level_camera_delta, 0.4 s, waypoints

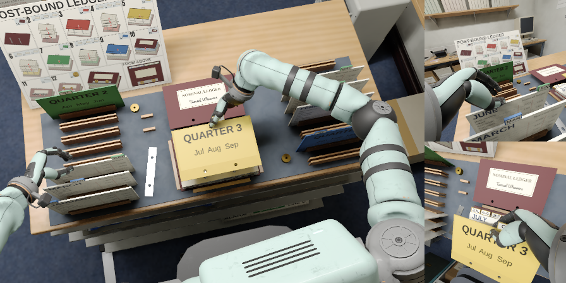R 10 1008 387, -46 39 -80, -5 89 46, 0, tips 17 46 97, 18 55 106, 4 52 106. L -335 959 276, 57 78 26, 29 11 -95, 13, tips 13 -26 104, 18 -52 106, 3 -52 105. Base. Camera 1132, 1 95 33, 100 -1 0

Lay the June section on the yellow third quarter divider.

R500510500t501510493i500492498m500494498 L500505500500500500501t500500500i500500500m500500500 B500500500
